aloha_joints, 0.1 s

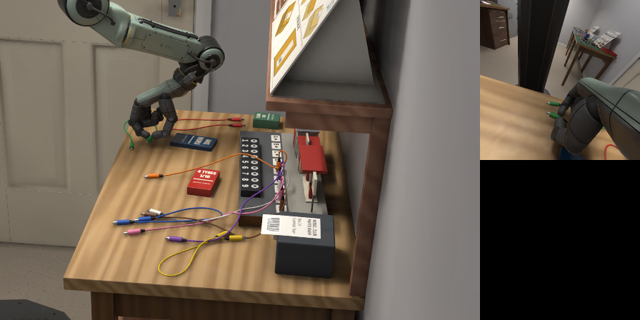R joints -18 24 46 13 -107 -136, 422 127 21, -8 -25 -96, -93 36 -1, 0, tips 23 42 129, 25 65 131, 8 52 78, -14 50 70. Torso joints 831. Camera 402 -1720 866, 12 89 -44, 99 -11 5
[-0.317, 0.421, 0.801, 0.220, -1.868, -2.374, 0.00, 0.023, 0.042, 0.129, 0.025, 0.065, 0.131, 0.008, 0.052, 0.078, -0.014, 0.050, 0.070, 0.831]

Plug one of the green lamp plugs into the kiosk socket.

[-0.271, 0.367, 0.983, 0.244, -1.930, -2.352, 0.00, 0.023, 0.049, 0.125, 0.026, 0.057, 0.127, 0.008, 0.053, 0.077, -0.014, 0.050, 0.069, 0.831]
